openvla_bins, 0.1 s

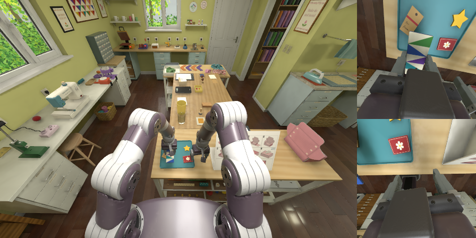R 133 249 780, 0 72 69, 99 -11 11, 85. L -58 227 814, 0 71 70, 100 -3 3, 51. Base. Camera 873, 0 -72 -70

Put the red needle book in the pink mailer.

117 127 144 128 124 124 230 117 134 111 128 129 128 70 128 128 128
